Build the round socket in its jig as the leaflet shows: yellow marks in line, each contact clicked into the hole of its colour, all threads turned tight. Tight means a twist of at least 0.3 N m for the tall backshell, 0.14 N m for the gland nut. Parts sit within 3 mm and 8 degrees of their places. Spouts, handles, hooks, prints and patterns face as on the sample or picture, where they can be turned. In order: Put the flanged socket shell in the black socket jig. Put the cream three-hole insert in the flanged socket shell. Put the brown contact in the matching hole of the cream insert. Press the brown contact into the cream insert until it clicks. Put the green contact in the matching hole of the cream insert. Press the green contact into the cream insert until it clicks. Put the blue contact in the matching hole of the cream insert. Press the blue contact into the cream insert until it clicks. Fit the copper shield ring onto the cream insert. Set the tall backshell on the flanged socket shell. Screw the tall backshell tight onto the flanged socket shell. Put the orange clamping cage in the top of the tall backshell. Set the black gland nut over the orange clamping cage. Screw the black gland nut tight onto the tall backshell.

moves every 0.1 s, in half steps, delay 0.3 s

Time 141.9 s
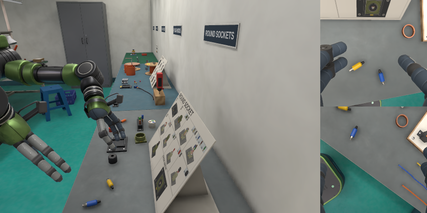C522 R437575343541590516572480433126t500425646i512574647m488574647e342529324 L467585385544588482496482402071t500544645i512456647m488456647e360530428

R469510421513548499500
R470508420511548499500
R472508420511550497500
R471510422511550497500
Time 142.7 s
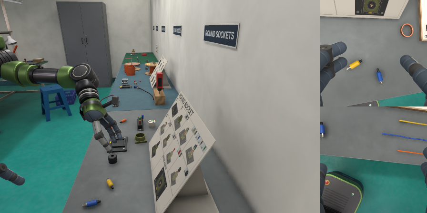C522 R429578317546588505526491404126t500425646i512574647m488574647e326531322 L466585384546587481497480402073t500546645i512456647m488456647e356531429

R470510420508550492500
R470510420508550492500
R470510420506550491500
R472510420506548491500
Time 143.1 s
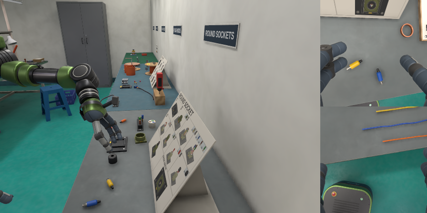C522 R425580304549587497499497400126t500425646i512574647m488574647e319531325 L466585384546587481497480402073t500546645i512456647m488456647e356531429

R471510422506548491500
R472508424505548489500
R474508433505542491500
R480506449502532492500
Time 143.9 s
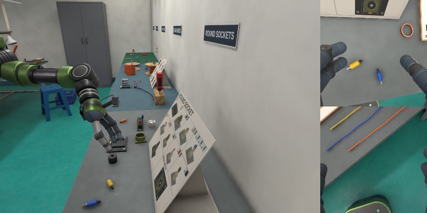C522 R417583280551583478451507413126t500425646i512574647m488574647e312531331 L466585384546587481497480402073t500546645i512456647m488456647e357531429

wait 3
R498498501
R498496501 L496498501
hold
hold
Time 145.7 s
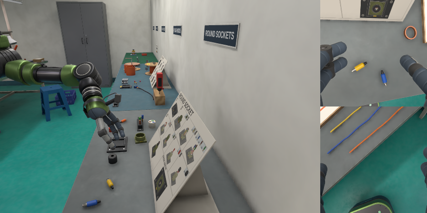C522 R420583287551583476449507414126t500425646i512574647m488574647e316530340 L469585392546587482497481402073t500546645i512456647m488456647e361531438

B514561499
B515565499
B516568499
B516568499
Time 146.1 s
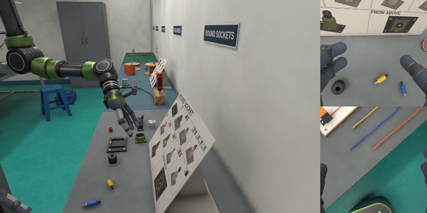C522 R431583308551583476449507414126t500425646i512574647m488574647e326530361 L481585413546587481497481402073t500546645i512456647m488456647e371531459

B516567499
B515565499
B514562499
B513556499
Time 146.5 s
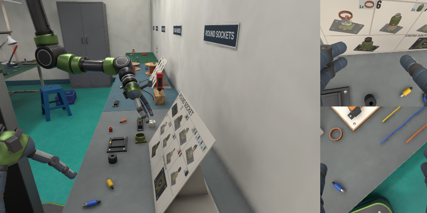C522 R442583331551583476449506414126t500425646i512574647m488574647e336530381 L492585436546587481497480402073t500546645i512456647m488456647e381531478

R495500497 B512549499
B510542499
B508534500
B506524500
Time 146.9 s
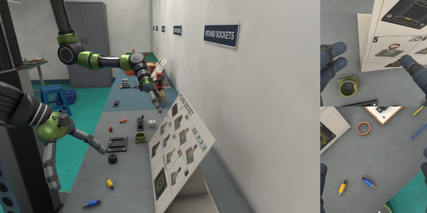C522 R454582357551583475448506415126t500425646i512574647m488574647e350530410 L505585462545587481496480402073t500546645i512456647m488456647e396531507

B504514500
hold
hold
hold
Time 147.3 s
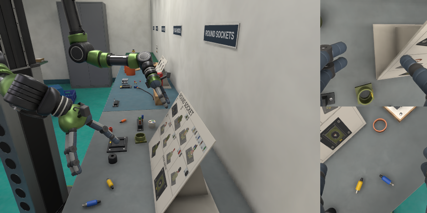C522 R460583367551583475448506415126t500425646i512574647m488574647e356530420 L510585472545587481496480402073t500546645i512456647m488456647e401531517

hold
hold
hold
L491504502501498502500
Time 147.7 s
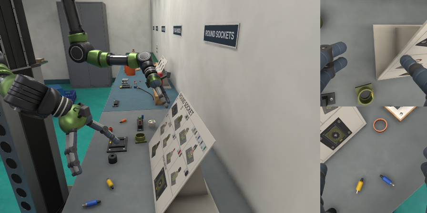C522 R459583366551583476448507415126t500425646i512574647m488574647e355530420 L510585470546587481496481402073t500546645i512456647m488456647e401531517

L478508497503494503500
L455514489506488508500
L434518483509482513500
L410522479514476518500
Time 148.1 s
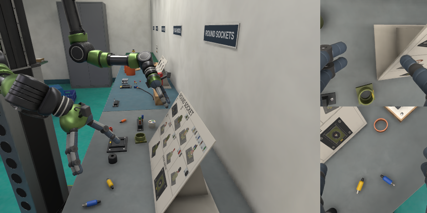C522 R460583367551583475448506415126t500425646i512574647m488574647e356530420 L510586471545587481497481402073t500546645i512456647m488456647e401531517

L394526477517470523500
L387534475516468525500
L390542476516468525500
L408556479513474522500
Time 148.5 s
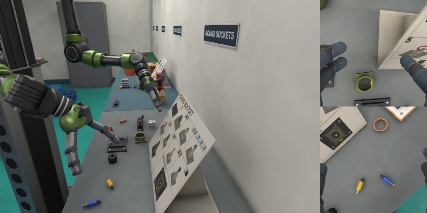C522 R459583366551583475448506415126t500425646i512574647m488574647e356530420 L497590468538592493510488401073t500546645i512456647m488456647e393531519

L432562485508482517500
L459558492504490509500
L478546497
L490528499501498502500
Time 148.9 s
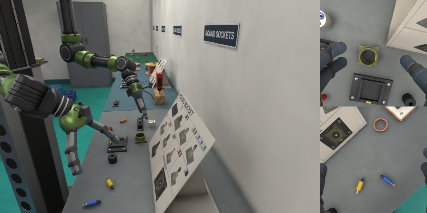C522 R459583366551583475448506415126t500425646i512574647m488574647e356530420 L482598465527596506526498403073t500546645i512456647m488456647e388531521

hold
hold
hold
hold
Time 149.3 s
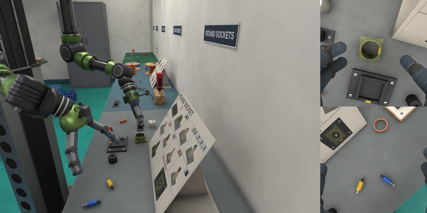C522 R460583366551583475448506415126t500425646i512574647m488574647e356530420 L479603464525597507528500404073t500546645i512456647m488456647e388531521

hold
hold
hold
L500498500
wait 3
L496510501
L495524503
L493546504
L490562506
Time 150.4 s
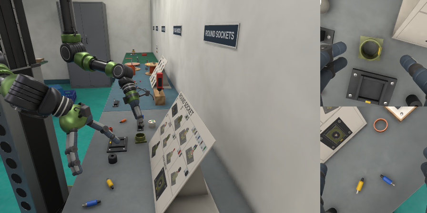C522 R459583366551583475448506415126t500425646i512574647m488574647e356530420 L479604464525597507528500404073t500546645i512456647m488456647e388531521

L493562504
L495550503
L496530501
hold
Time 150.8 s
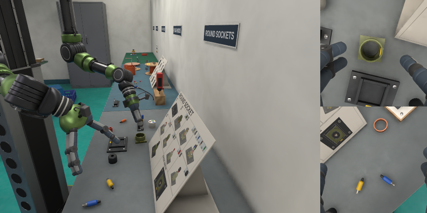C522 R459583366551583475448506415126t500425646i512574647m488574647e356530420 L478609465524597507528500404073t500546645i512456647m488456647e389531521

L498504501
hold
hold
L500506502t500496500i500504500m500504500
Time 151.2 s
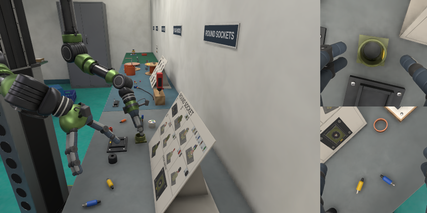C522 R460583366551583475448506415126t500425646i512574647m488574647e356530420 L478616465525597507528500404073t500546645i512456647m488456647e390531520

L500516502t500495500i500505500m500505500
L498532501t500495500
L498544501t500495500i500505500m500505500
L498544501500500498500t500495500i500505500m500505500
L498536501t500495500i500505500m500505500
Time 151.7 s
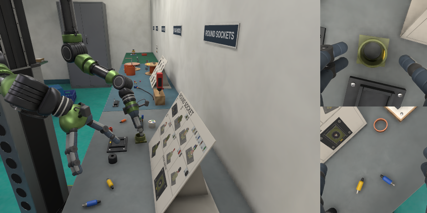C522 R459583366551583475448506415126t500425646i512574647m488574647e356530420 L478617465525597507528500404068t500543645i512458647m488458647e391531520

L498522501t500495500i500505500m500505500
Lt500495500i500505500m500505500
Lt500495500i500505500m500505500
Lt500495500i500505500m500505500
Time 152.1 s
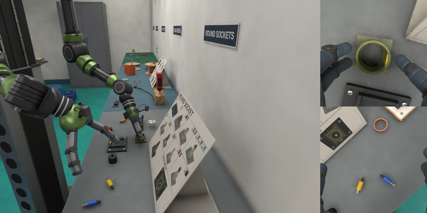C522 R460583366551583475448506415126t500425646i512574647m488574647e356530420 L478624465525597508528500404056t500537645i512464647m488464647e393531518

Lt500495500i500506500m500506500
Lt500500499i500502500m500501500
Lt500494499i500505499m500505499
L500498500t500487497i500509498m500509498
